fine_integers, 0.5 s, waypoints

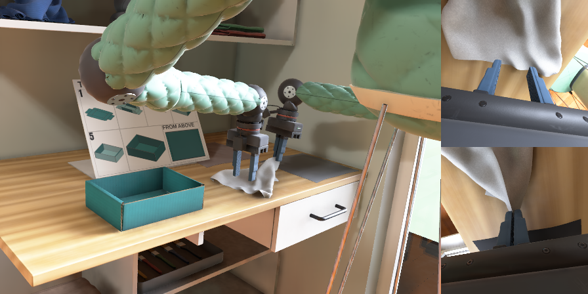R 625 -469 859, 3 16 -99, 99 -16 0, 2. L 605 -269 848, 0 0 -100, -100 -3 0, 44. Base. Camera -83 670 1221, 62 -74 -25, -75 -65 7
62539,-46858,85920,-23119,-19669,-1881,210,60460,-26917,84788,-22483,21906,9,4365,0,0,0

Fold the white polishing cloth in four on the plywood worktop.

62543,-46851,85944,-23121,-19669,-1882,0,60357,-27072,83727,-22775,21603,27,4365,-1,25,0
